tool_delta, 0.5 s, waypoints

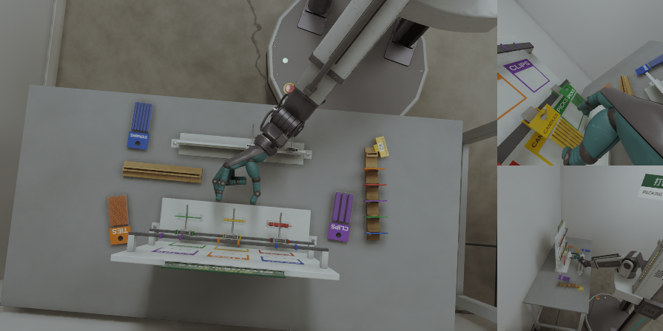R -29 1214 43, -9 9 -99, -100 -2 9, 69, tips 15 5 122, 24 90 123, 7 90 123, -8 32 78, -18 32 70. Base. Camera 2066, 0 99 10, 100 0 0

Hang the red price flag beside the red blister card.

R499500492501500500499t500500500i499501500m499498500r500500499l500500500 B500500500
